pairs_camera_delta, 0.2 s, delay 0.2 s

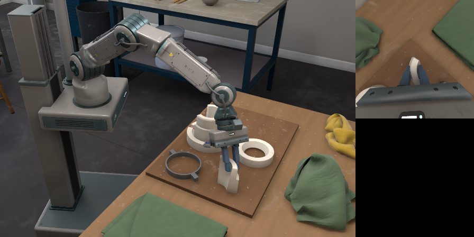R 168 149 1090, 13 98 14, -95 17 -28, 19. Base. Camera 1615, 1 -84 -54

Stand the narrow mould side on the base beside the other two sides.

position x=+0 y=-20 z=-13 rotation rx=+0.0 ry=+0.0 rz=+0.1 grip=-19 | base forward=+0 left=+0 turn_left=+0.0
